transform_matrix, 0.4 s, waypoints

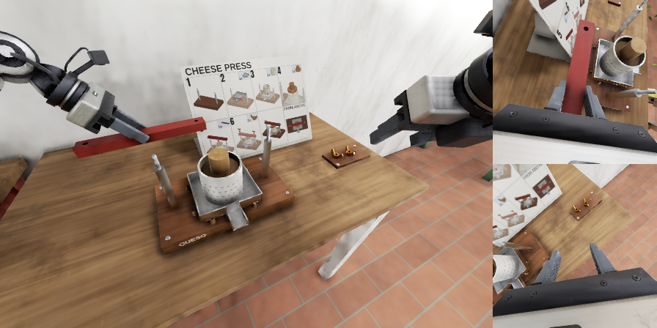R 409 -220 225, 57 1 -82, 1 -100 0, 56. L 468 291 168, 32 -53 -79, -86 -51 0, 33. Base. Head 6 41. Camera 124 9 393, 75 8 -66, 10 -99 0
right matrix: 0.819 0.009 0.574 0.409 0.006 -1.000 0.007 -0.220 0.574 -0.002 -0.819 0.225; gripper: 0.056
left matrix: 0.402 -0.858 0.320 0.468 -0.675 -0.514 -0.529 0.291 0.618 -0.003 -0.786 0.168; gripper: 0.033
base: 0.000 0.000 0.000
head: 0.101 0.715

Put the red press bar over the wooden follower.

right matrix: 0.819 0.009 0.574 0.410 0.006 -1.000 0.007 -0.220 0.574 -0.002 -0.819 0.225
left matrix: 0.397 -0.863 0.313 0.451 -0.676 -0.506 -0.536 0.203 0.621 0.001 -0.784 0.206; gripper: 0.023
